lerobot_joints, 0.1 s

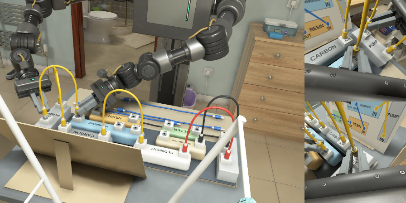R joints 81 49 -110 73 -4 24 -102, 709 -296 110, 54 69 -49, 79 -61 0, 14. L joints 82 -3 -113 71 -9 -24 -76, 660 -186 106, 59 -64 -49, -74 -67 0, 14. Torso joints 782. Base. Camera 1370 210 648, -83 -17 -53, -25 96 9
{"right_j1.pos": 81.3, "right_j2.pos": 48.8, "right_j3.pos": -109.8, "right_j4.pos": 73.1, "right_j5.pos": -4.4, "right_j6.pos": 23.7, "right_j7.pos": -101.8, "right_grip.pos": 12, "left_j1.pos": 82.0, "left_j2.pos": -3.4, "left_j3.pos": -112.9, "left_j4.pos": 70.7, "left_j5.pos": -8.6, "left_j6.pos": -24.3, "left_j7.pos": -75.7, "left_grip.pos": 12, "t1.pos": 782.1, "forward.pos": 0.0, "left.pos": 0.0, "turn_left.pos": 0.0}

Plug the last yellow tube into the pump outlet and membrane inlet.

{"right_j1.pos": 81.2, "right_j2.pos": 48.4, "right_j3.pos": -110.1, "right_j4.pos": 72.8, "right_j5.pos": -4.8, "right_j6.pos": 23.8, "right_j7.pos": -101.8, "right_grip.pos": 0, "left_j1.pos": 81.9, "left_j2.pos": -3.6, "left_j3.pos": -112.9, "left_j4.pos": 70.2, "left_j5.pos": -8.9, "left_j6.pos": -23.8, "left_j7.pos": -75.6, "left_grip.pos": 0, "t1.pos": 781.6, "forward.pos": 0.0, "left.pos": 0.0, "turn_left.pos": 0.0}
